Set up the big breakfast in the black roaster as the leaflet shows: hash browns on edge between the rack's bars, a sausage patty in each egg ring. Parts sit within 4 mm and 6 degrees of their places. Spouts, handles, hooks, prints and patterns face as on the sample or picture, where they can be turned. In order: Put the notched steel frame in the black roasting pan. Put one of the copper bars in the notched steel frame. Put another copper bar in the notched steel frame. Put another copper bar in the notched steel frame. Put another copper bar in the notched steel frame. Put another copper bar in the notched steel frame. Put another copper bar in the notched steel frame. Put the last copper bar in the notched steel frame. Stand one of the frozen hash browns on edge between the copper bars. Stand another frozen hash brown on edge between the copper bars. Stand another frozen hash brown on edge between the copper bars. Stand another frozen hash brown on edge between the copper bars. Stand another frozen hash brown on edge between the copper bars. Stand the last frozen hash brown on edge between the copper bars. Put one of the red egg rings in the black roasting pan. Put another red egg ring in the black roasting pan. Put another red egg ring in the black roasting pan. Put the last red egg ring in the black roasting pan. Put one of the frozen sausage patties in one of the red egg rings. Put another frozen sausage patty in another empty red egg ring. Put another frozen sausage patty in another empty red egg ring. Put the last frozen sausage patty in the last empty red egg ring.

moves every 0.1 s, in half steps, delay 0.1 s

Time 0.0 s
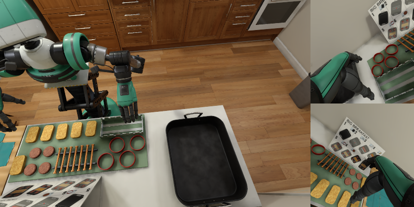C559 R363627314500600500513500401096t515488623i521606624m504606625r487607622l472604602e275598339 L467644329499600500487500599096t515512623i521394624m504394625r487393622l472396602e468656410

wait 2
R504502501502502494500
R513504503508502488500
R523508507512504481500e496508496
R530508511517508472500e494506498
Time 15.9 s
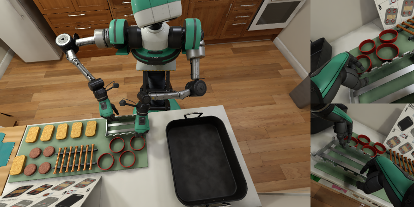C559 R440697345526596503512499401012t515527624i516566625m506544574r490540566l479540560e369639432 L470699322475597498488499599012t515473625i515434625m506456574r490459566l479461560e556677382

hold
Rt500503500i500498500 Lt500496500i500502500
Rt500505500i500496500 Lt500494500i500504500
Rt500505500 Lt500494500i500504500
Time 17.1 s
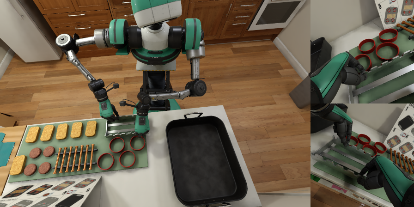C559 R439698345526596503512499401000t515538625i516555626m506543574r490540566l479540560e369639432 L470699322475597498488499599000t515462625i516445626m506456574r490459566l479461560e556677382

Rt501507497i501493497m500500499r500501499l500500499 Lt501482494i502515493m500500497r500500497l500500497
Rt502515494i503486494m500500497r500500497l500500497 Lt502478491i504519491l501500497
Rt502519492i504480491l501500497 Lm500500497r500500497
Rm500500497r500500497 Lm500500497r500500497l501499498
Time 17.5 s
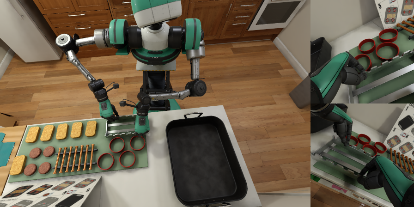C559 R439698345526596503512499401000t516540624i517554625m506544572r490540564l478540558e369639432 L470700322475597498488499599000t515459624i516446625m506456571r490460564l479461557e556677382

Rm500500497r500500497l501501498 Lm500500497l501500498
Rm500500497r500500497l500500498 Lm500500497r500500497l500500498
Rm500500497r500500497l500500498
Rm500500497r500500497l500500498 Lm500500497r500499497l500500498
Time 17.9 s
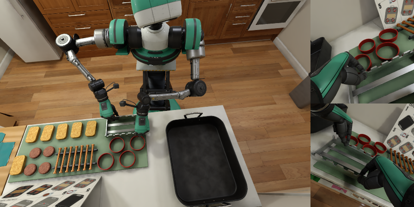C559 R440698345526596503512499401000t515540624i516554625m506544569r491540561l479540555e369639432 L470700322475597498488499599000t515459624i516446625m506456567r490460560l479460555e556677382

hold
Rm500500497r499501498l500501498 Lm500500497r500499497l500499498
hold
R500496500
Rm500501498r500501499l500501499 Lt502480492m500499499r499499499l500499499
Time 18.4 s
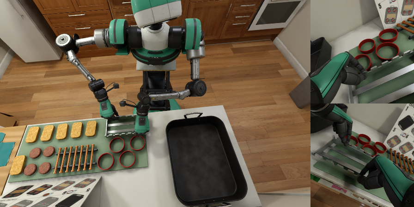C559 R440698345526596503512499401000t515540624i516554625m506544565r490541557l479541552e369639432 L470700322475597498488499599000t515459624i516446625m506456564r490459557l478459552e556677382

L500496500
hold
Rr500502499l500500499
L501498501
R500492503 L501492501
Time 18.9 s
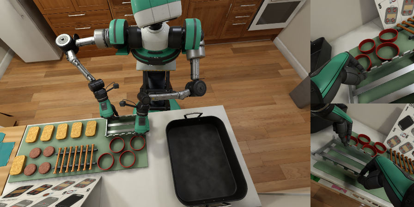C559 R439698345526596503512499401000t515540624i516554625m506545563r490542556l478542551e369639432 L470699322475597498488499599000t515459624i516446625m506455563r490458556l478458551e555677382

R500484503 L501484501
R499474501 L500472500
R500468500 L500468500
R501458499 L503458500
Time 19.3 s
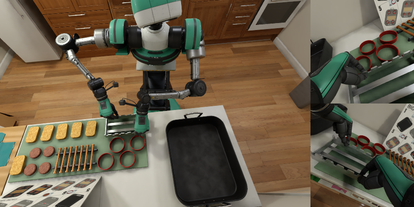C559 R439695345526596503512499401000t515540624i516554625m506545563r490543556l478542551e369639433 L470696322475597498488499599000t515459624i516446625m506455563r490458556l478458551e555676381

R504450498 L507450498
R511440497 L515438495e505472483
R522436493 L524434492499500499500
R533436487 L535434485
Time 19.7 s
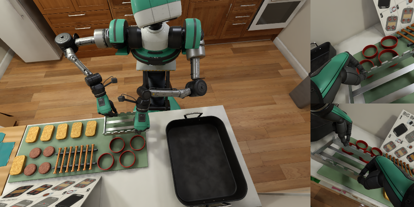C559 R441685344527596503512499401000t515541624i516554625m506545563r490543556l478542551e369638433 L472686321475597498488499599000t515459624i516446625m506455563r490458556l478458551e555672379

R544442480e511492448 L547442480e530468487
R558450474e517490432 L562450475e543470490
R569458470 L573458469e551476497
R579468468 L582468465e553486504
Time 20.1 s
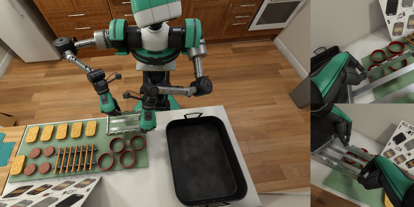C559 R451674340527596503513500401000t515541624i516554625m506545563r490543556l478542551e371636423 L482675317475597497488500599000t515459624i516446625m506455563r490458556l478458551e560666376

R584476465 L589476464e554490508
R590484462 L593484462e557494511
R591490461 L594490460500498500500
R593496462 L595494459
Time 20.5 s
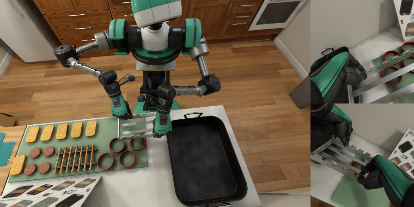C559 R468669333526596503513500401000t515541624i516554625m506545563r490543556l478542551e379635405 L499671310475597497488500599000t515459624i516446625m506455563r490458556l478458551e571664378

R591496463 L595496462
R591496463 L595494462
R590496462e577494435 L595494462
R590496462e579490442 L594496460
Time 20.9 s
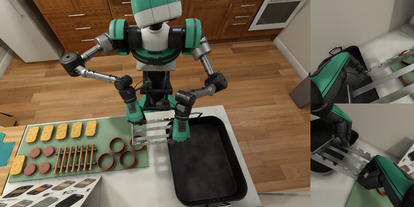C559 R487669325526596504513500401000t515541624i516554625m506545563r490543556l478542551e393635389 L518670302475597497488500599000t516459624i516446625m506455563r490458556l478458551e581664381

R590498462e581490449 L594496460
R590498462e584494454 L594496460
R591496461e587496459 L595496459
R591498461e590498465 L595498459
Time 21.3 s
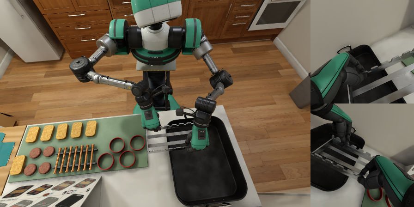C559 R505668317526596504513500401000t515541624i516554625m506545563r490543556l478542551e409633378 L536670294475597498488499599000t516460624i516446625m506455563r490458556l478458551e587661384

R590502462e593500470 L595500462499498499500
R589508464e591502479 L593506462
R584516465t501517493e591504485 L589514464
R577526467499498499500 L582522465
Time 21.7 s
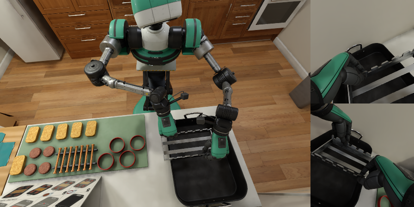C559 R524669310526596504513500401000t515541624i516554625m506545563r490543556l478542551e428633372 L554671286475597497487499599000t516460624i516446625m506455563r490458556l478458551e591659385

R566536471 L572532470
R554544476 L559542475
R543552482 L548552479
R532560488 L536558484
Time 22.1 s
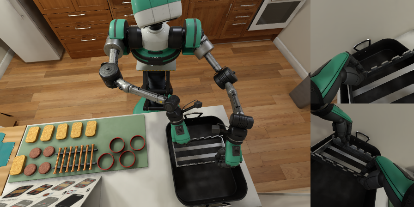C559 R537676304527596504514500401000t515541624i516554625m506545563r490543556l478542551e445635370 L568678281475597497487499599000t516460624i517446625m506455563r490458556l478458551e592659386

R519564493 L524560492
R508558497 L514556496
R501546499e503516503 L507544498
R497536500 L501534499
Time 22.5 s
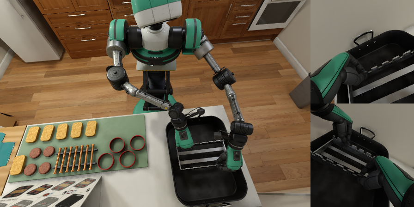C559 R541688303527596504514500401000t515541624i516554625m506545563r490543556l478542551e452641371 L572690279475597497487500599000t516460625i517447625m506455563r490458556l478458551e592662387

R496528502 L500526500
R496520502 L500518500
R496510502
hold
